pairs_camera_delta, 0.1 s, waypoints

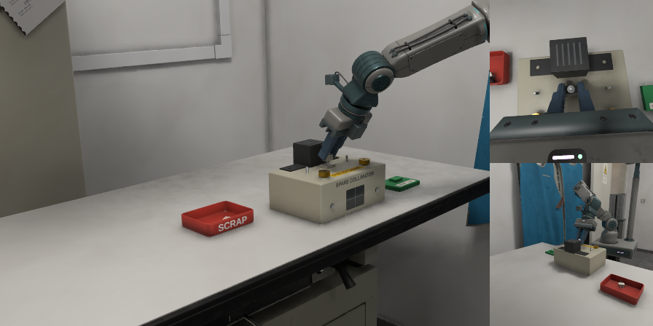R 191 -24 1328, -33 73 60, 74 -19 64, 21. Camera 431, -4 -97 -24

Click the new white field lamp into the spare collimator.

position x=+1 y=+8 z=+1 rotation rx=+0.0 ry=-0.6 rz=-0.1 grip=-12
